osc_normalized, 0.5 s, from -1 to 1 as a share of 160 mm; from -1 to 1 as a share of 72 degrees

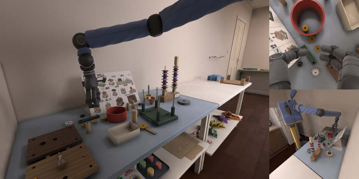R 693 -699 106, -13 3 -99, 15 99 1, 34, tips 0 -29 158, 15 27 160, -15 27 160. Base. Camera 608 9 376, -19 -95 -25, -98 20 -1

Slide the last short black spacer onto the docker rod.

[0.628, -0.177, -0.144, 0.015, -0.003, 0.142, 0.56, 0.000, 0.000, 0.000, 0.000, 0.000, 0.000, 0.000, 0.000, 0.000, 0.000, 0.000, -0.001]
